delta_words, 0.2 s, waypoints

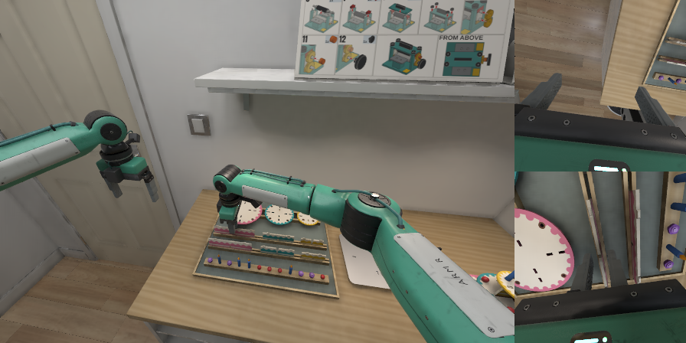R -84 552 475, 0 100 0, -15 0 -99, 22. L -358 380 445, 0 100 0, 99 0 -15, 110. Base. Camera 616, 0 55 83, 100 0 0

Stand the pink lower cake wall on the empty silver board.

R down 22 near 1 tipleft 1 L right 0 tipaway 0 B500501500
